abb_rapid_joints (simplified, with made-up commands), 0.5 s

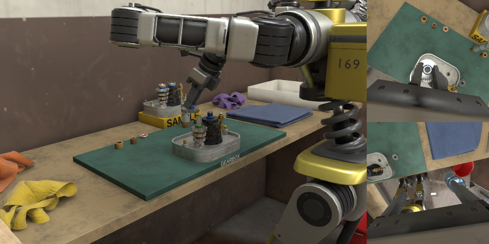R joints 123 72 -87 129 -59 110 -117, 280 -270 1139, 0 0 -100, 0 -100 0, 110. L joints 99 37 -102 138 -117 94 118, 369 131 986, 49 14 -86, 29 -96 0, 24. Torso joints 426. Base. Camera -356 856 1228, 69 -66 -28, -70 -72 -3
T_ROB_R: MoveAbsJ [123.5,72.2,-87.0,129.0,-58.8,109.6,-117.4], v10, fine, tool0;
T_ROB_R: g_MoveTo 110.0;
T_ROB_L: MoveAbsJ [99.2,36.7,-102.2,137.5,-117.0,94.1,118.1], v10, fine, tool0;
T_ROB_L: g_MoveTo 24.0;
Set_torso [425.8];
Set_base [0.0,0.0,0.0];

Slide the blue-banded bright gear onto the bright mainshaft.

T_ROB_R: MoveAbsJ [123.4,72.3,-87.0,129.0,-58.8,109.6,-117.5], v10, fine, tool0;
T_ROB_L: MoveAbsJ [97.8,31.5,-101.6,138.4,-116.0,97.1,123.9], v60, fine, tool0;
T_ROB_L: g_MoveTo 0.0;
Set_base [0.1,0.0,0.0];
